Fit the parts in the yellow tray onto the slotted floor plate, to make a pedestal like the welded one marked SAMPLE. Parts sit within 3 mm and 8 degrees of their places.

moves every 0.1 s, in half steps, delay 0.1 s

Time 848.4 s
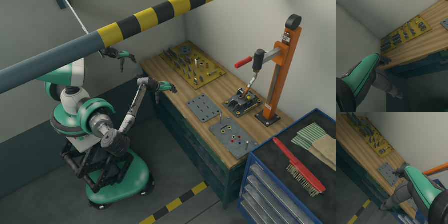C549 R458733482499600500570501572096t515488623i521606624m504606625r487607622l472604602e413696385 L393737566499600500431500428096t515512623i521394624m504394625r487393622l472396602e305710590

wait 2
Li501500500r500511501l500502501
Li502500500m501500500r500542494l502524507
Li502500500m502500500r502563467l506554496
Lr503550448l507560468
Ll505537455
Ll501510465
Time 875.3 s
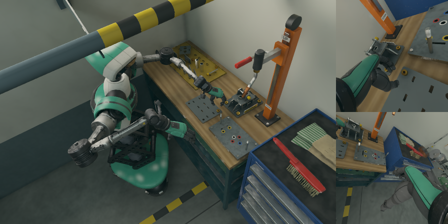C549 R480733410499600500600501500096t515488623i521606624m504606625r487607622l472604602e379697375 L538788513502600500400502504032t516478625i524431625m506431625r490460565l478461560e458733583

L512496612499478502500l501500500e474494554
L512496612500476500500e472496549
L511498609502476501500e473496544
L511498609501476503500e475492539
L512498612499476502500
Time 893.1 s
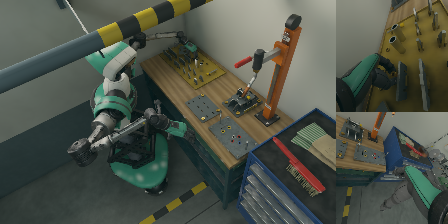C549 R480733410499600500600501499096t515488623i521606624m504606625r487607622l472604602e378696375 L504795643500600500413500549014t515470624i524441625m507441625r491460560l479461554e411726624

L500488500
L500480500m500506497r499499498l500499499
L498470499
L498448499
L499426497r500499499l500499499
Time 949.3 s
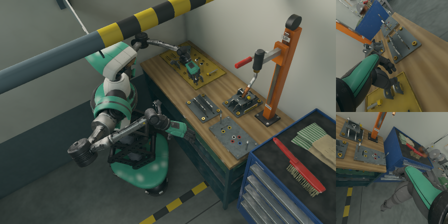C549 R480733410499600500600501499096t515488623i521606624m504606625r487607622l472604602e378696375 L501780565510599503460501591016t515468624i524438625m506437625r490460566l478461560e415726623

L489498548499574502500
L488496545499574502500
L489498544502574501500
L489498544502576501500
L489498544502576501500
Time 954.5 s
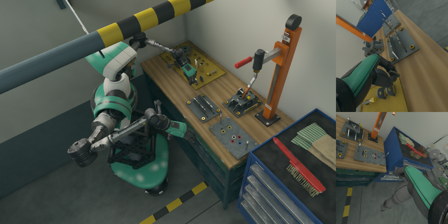C549 R480733410499600500600501499096t515488623i521606624m504606625r487607622l472604602e378696375 L496782555508600504429502570001t515462624i523447626m507446625r490458556l478458551e412726624

L502502449499430497500
L502502452501430498500
L504502453499430497500e572520465
L504504453499430497500
L504502453501430498500
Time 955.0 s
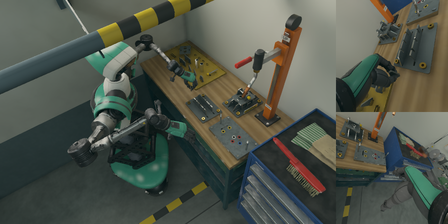C549 R480733410499600500600501499096t515488623i521606624m504606625r487607622l472604602e378696375 L497783543505600508401504513001t515462624i523447626m507446625r490458556l478458551e428731617

L502504452501430498500
L502504452501432498500
L502512452501436498500e580530411
L501522455502442501500e565528414
L500528473502464501500e537524442
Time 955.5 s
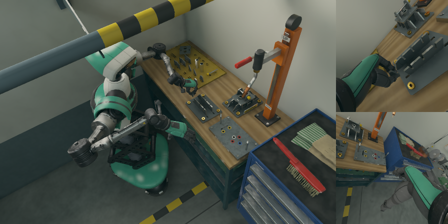C549 R480733410499600500600501499096t515488623i521606624m504606625r487607622l472604602e379696375 L497786531501600509412505454001t515462624i523447626m507446625r490458556l478458551e449740596

L498528490500486500500e510516476
L498522499
L500510500i498510496m498510495r500499500
hold
hold
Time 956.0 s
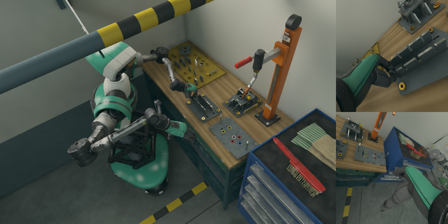C549 R480733410499600500600501499096t515488623i521606624m504606625r487607622l472604602e378696375 L497790530500600509415505448001t515462624i524447626m506446625r490457556l478458551e450742593

hold
Lm500508496
hold
hold
L499500497m499509495
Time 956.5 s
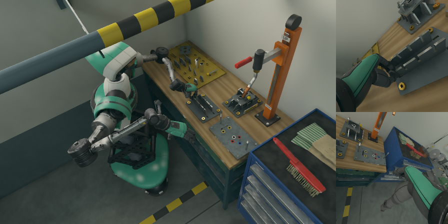C549 R480733410499600500600501499096t515488623i521606624m504606625r487607622l472604602e378696375 L497790529500600509415505448001t515462624i524447626m507446625r490457556l478458551e450742593

L501502494499502497500
L500504491499504497500
L499504493
L500504496498502499500
L501504498
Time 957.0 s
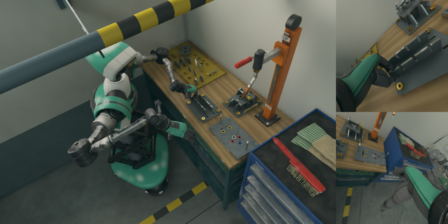C549 R480733410499600500600501499096t515488623i521606624m504606625r487607622l472604602e378696375 L498791528502600509413506450001t515462624i524447626m506446625r490457556l478458551e450743592

L500504500
L502504501
L504502502
L504502502
L504504505
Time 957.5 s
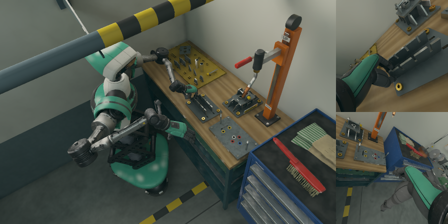C549 R480733410499600500600501499096t515488623i521606624m504606625r487607622l472604602e378696375 L498792528502600508413506450001t515462624i524447626m506446625r490457556l478458551e450743593

hold
L500504500
L496506498
L496506498
L498506499
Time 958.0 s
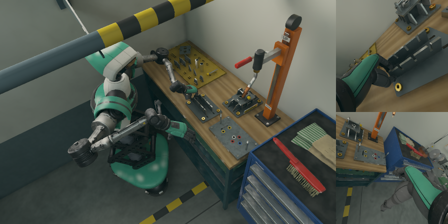C549 R480733410499600500600501499096t515488623i521606624m504606625r487607622l472604602e378696375 L498793528502600508413506450001t515462624i524447626m506446625r490457556l478458551e450744593

L498506499
L498504499
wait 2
L500500500
hold
L500500500
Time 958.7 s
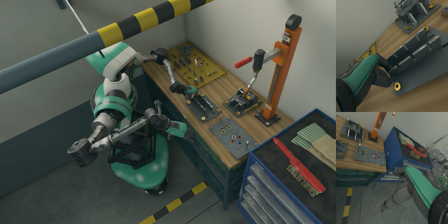C549 R480733410499600500600501499096t515488623i521606624m504606625r487607622l472604602e378696375 L498794528502600508413506450001t515462624i524447626m506446625r490457556l478458551e450744592

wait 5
Lt502485494i498508497m499508496
Lt501493498i499503499m500503499
Lt500501500i500499500m500499500
Lt500501500i500499500
Lt500502500i500498500m500498500
Lt500502500i500498500m500498500
Lt500503500i500497500m500497500
Li500496500m500497500r500501501l500500501
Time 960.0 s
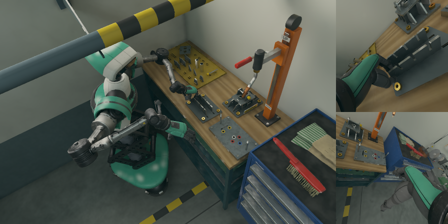C549 R480733410499600500600501499096t515488623i521606624m504606625r487607622l472604602e378696375 L498794528502600508413506450007t515465624i524444626m506443625r490457556l478458551e450744592

Lt500501500i500496500m500497500r500502503l500501504
Lr500501503l500501503
L500498500r500501506l501502505
L500480500r500501505l501500503
L499458502t500502500i500499499m500498500r500500504l500500503
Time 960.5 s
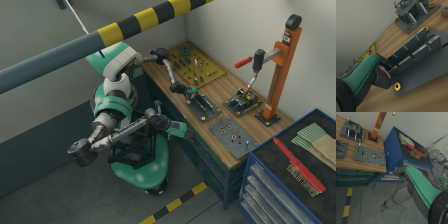C549 R480733410499600500600501499096t515488623i521606624m504606625r487607622l472604602e378696375 L498794528502600508413506450012t515467624i524439626m506440625r490459561l478460556e450744592

L499434511r500500502l500500502
L499418524r500500502
L498436555e478462547
L501466586497498501500l501500501
L500486604r500501501
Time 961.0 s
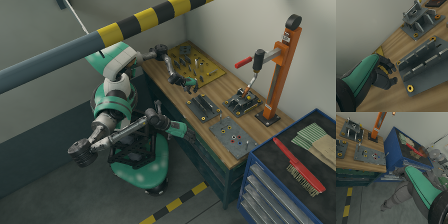C549 R480733410499600500600501500096t515488623i521606624m504606625r487607622l472604602e379697375 L498777536502600508414506450016t515469624i524438625m506438625r490459565l478460558e445736602

L499496607496500503500
L499500606l500501501
L499500606497500501500
L499502606
L499502606497498501500
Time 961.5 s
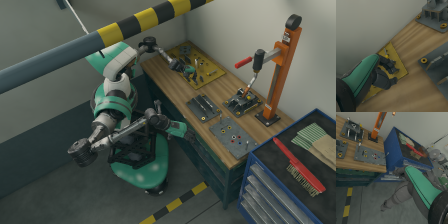C549 R480733410499600500600501499096t515488623i521606624m504606625r487607622l472604602e378697375 L497777565501600505414503450016t515469624i524438625m506438625r490460566l478461560e422730620

L499500607
L499500607497500501500
L499500606496500500500
L499500606
L498500600498498499500
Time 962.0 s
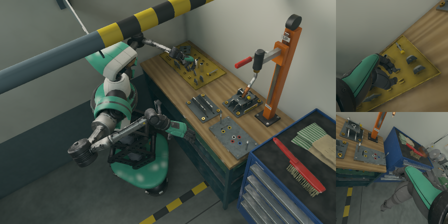C549 R480733410499600500600501499096t515488623i521606624m504606625r487607622l472604602e378697375 L497777594500600502414501449016t515469624i524438625m506438625r490460566l478461560e402723626

L499500594497498501500
L500504570
L499510538
L499512515
L500506509
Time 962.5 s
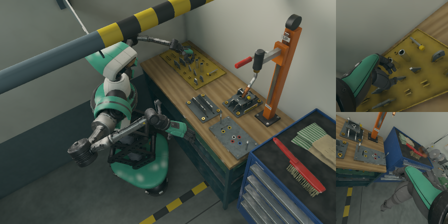C549 R480733410499600500600501499096t515488623i521606624m504606625r487607622l472604602e378697375 L497779612499600500414499449016t515469624i524438625m506438625r490460566l478461560e396720627

hold
hold
hold
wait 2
L498524495498500499500
L497548492
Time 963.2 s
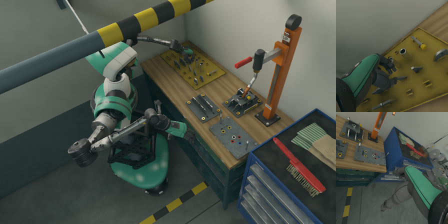C549 R480733410499600500600501499096t515488623i521606624m504606625r487607622l472604602e378697375 L497780612499600500414500448016t515469624i524438625m506438625r490460566l478461560e396720627

L497556494
L498552499t500498500i500501500m500502500
L500540500t500496500i500504500m500505500
L500524500
Lt500496500i499504500m500505500
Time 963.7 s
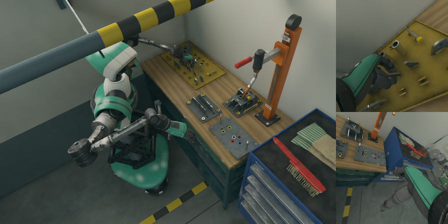C549 R480733410499600500600501499096t515488623i521606624m504606625r487607622l472604602e378697375 L497793611499600500414499448010t515466624i524441625m506441625r490460566l478461560e398722627

Lt500497500i499504500m500505500
Lt500497500i500504500m500505500
Lt500496500i500504500m500500499
Lt500498500i500501500m500502499
Lt501490496i499504498m500506497r500499498l501499498
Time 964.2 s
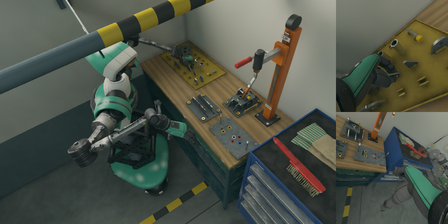C549 R480733410499600500600501499096t515488623i521606624m504606625r487607622l472604602e378697375 L497793611500600500414499448004t515463625i524445626m506444625r490460566l478461560e398722627

Lt502484494i498507497m499510496r500500497
Lt502481492i498509496m499510495r500500497l501500497
Lt502482493m499511495r500500497l501500497
L498494499r500500497
L498484499r500500497l500500498
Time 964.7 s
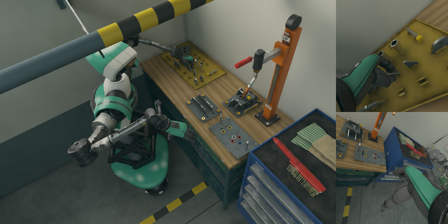C549 R480733410499600500600501499096t515488623i521606624m504606625r487607622l472604602e378697375 L496793611500600500414499448001t515461624i524445625m507446625r490460562l479461556e398722627

L500474500r500500497l500500498
L500458500
L499438497r500499497l500499498
L505430478
L515438445
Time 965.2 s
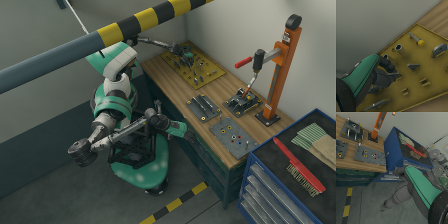C549 R480733410499600500600501499096t515488623i521606624m504606625r487607622l472604602e378697375 L496782611500600500414500448001t515462624i524446625m507446625r490460558l479460553e397720627

L524456418501500498500r500499499l500499498
L530476403e568522490
L531488397
L531488397r499499499
L529492396
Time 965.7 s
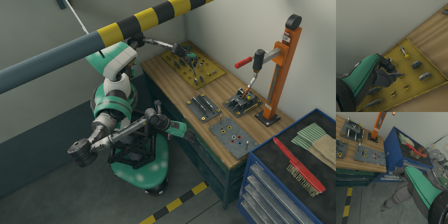C549 R480733410499600500600501499096t515488623i521606624m504606625r487607622l472604602e379696375 L504774587501600500414501448001t515462624i524446625m507446625r490459557l478459551e415726623

L529490396499500497500
L529490396
L529490396
L529490396501500498500e583512439
L529490396e578506432
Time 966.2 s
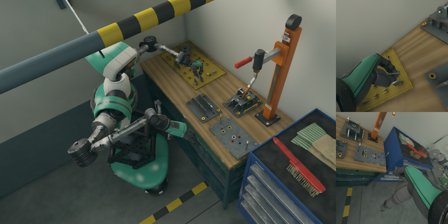C549 R480733410499600500600501499096t515488623i521606624m504606625r487607622l472604602e379697375 L512771559502600500414502448001t515462624i524446625m507446625r490458556l478459551e438732610

L529490396e574506426
L528490398499500497500e567504422
L528492398e561502417
L529488396e555498411
L526490397501500498500e548496408
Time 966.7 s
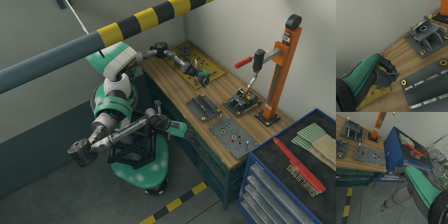C549 R480733410499600500600501499096t515488623i521606624m504606625r487607622l472604602e378696375 L520769531503600500415503448001t515462624i524446625m507446625r490458556l478459551e456732588

L526492397e541494404
L528490398500500496500e533490402
L528492398e526490398
L525512409e516498409
L519548429e505514429
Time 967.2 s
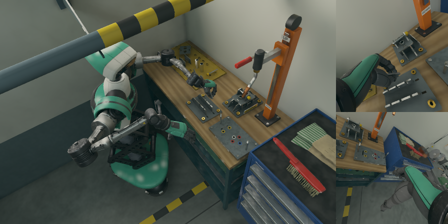C549 R480733410499600500600501499096t515488623i521606624m504606625r487607622l472604602e378696375 L528767503505600501415505448001t515462624i524446625m507446625r490458556l478459551e464731561

L513576457e499530454
L506590485e494540481
L500582500e495536497
L500558504
L501532503
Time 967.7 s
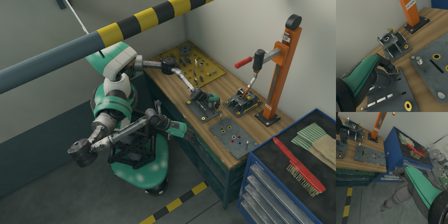C549 R480733410499600500600501500096t515488623i521606624m504606625r487607622l472604602e378697375 L531787495505600501415505448001t515462624i524446625m507446625r490458556l478459551e463739555

L500516500
hold
hold
hold
hold
hold
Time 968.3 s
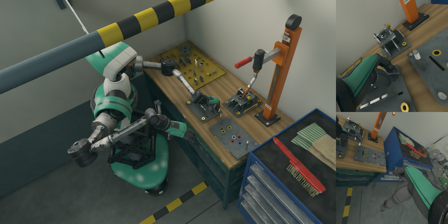C549 R480733410499600500600501499096t515488623i521606624m504606625r487607622l472604602e378697375 L531790495505600501415505448001t515462624i524446625m507446625r490458556l478459551e463740555

hold
L498500504502502501500
L497502505502506505500
L495502506502508510500
L495502506503506508500
L497504505
L499504502
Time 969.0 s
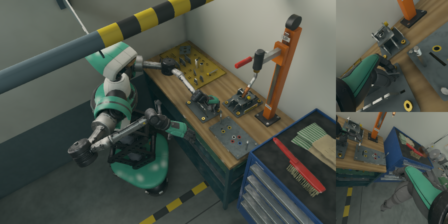C549 R480733410499600500600501499096t515488623i521606624m504606625r487607622l472604602e378697375 L530791496500600503412501452001t515462624i524446625m507446625r490458556l478459551e463740556

L500504500
L500502500
L502502501
L505502503
hold
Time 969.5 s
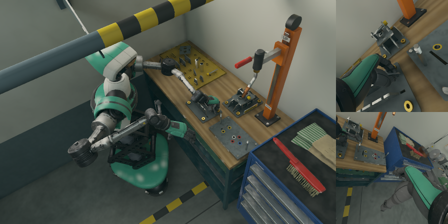C549 R480733410499600500600501499096t515488623i521606624m504606625r487607622l472604602e378697375 L530792497500600503412501452001t515462624i524446625m507446625r490458556l478459551e463740556

L501502503
L499502502
L498502499
L496504498
L496506498
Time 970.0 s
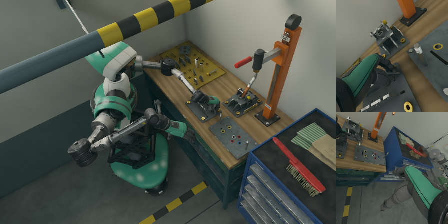C549 R480733410499600500600501499096t515488623i521606624m504606625r487607622l472604602e378697375 L530793497500600503412501452001t515462624i524446625m507446625r490458556l478459551e462741556

L498506499
L500504500
hold
hold
Lt502488496i499505498m499507497r500499500
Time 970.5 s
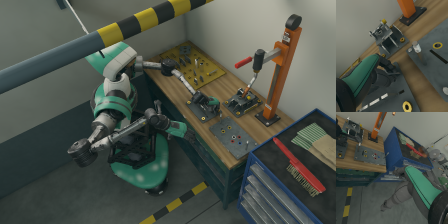C549 R480733410499600500600501499096t515488623i521606624m504606625r487607622l472604602e378697375 L530794497500600503412502452001t515462624i524446625m507446625r490458556l478459551e462741556

Lt500497499i500501499m500502499r500499500
Lt500501500i500499500m500499500r500501500
Lt500501500i500499500m500499500r500501500
Lt500502500i500498500m500498500
Lt500502500i500497500m500498500
Lt500503500i500497500m500497500
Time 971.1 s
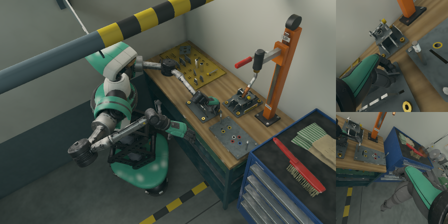C549 R480733410499600500600501499096t515488623i521606624m504606625r487607622l472604602e378697375 L530794497500600503412501452007t515465624i524443625m507443626r490458556l478459551e462741556

Lt500502500m500496500r500500501l500501501
Lt500501500r500502503l501502503
Li500499500r500501506l501501505
L498492499r500501504
L498470499r500500503l500500502
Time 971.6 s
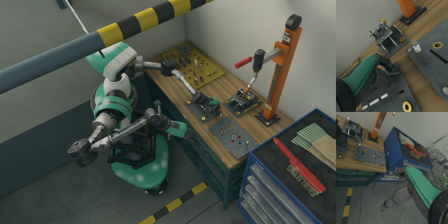C549 R480733410499600500600501499096t515488623i521606624m504606625r487607622l472604602e378697375 L530794497500600503412501452012t515466624i524440625m507439626r490460561l479460555e462741556

L499446502r500500502l500500502
L499422506r500500502e507464513
L496416521t500502500i500498500m499498499r500500502l500500502e507460526
L489434553r500500502l500500502
L481462580r500500502
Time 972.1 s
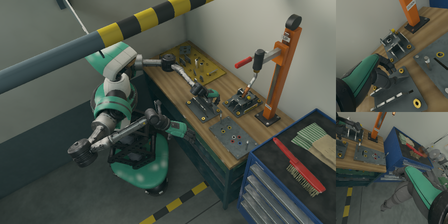C549 R480733410499600500600501499096t515488623i521606624m504606625r487607622l472604602e378697375 L529776502501600503412502452014t515468624i524439625m506438625r490460564l478460558e464733563

L479484597497498501500
L476500603r500500501
L476506603l501501501e465500594
L475506600
L475504600
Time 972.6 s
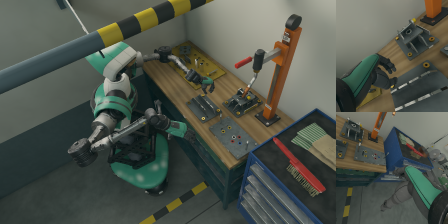C549 R480733410499600500600501499096t515488623i521606624m504606625r487607622l472604602e378696375 L522774529501600501413501451016t515468624i524438625m506437625r490460566l479461560e455734588

L476506603499498502500
L476504603
L477504601499498502500e440488573
L477504601e436484568
L477504601e429486563
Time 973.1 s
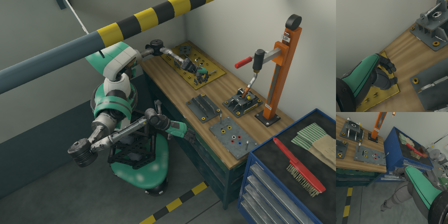C549 R480733410499600500600501500096t515488623i521606624m504606625r487607622l472604602e379697375 L516776556500600501413500450016t515468624i524438625m506437625r490460566l479461560e439733609

L474504602500498500500e426484556
L474504602
L476504603499498502500
L478504599
L478504595
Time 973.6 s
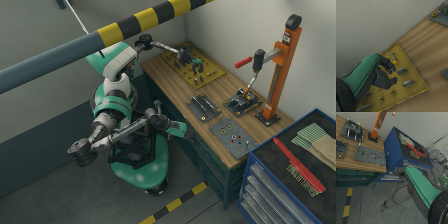C549 R480733410499600500600501499096t515488623i521606624m504606625r487607622l472604602e378696375 L509777584499600500414499449016t515468624i524438625m506437625r490460566l479461560e419728622

L480504582
L486508553500498500500
L493512526
L499510511
L500506504
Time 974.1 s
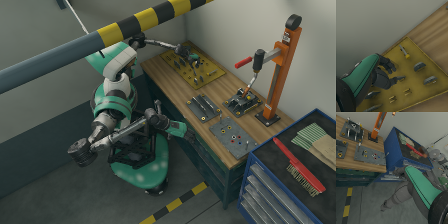C549 R480733410499600500600501499096t515488623i521606624m504606625r487607622l472604602e378696375 L506779596499600500414499448016t515468624i524438625m506437625r490460566l479461560e410726625

L499502502
hold
hold
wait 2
L498522499
L496546498
